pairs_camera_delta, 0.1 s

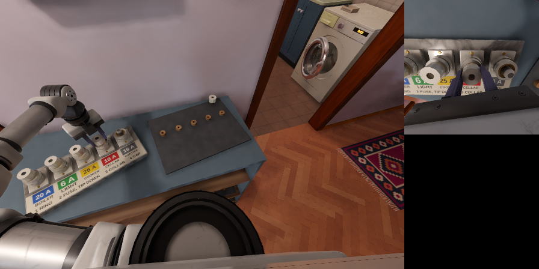R -422 21 655, 0 60 80, 63 -62 47, 39. Base. Camera 1423, 0 -60 -80

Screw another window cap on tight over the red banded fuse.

position x=+0 y=+0 z=+0 rotation rx=+0.0 ry=+16.4 rz=+22.1 grip=-9
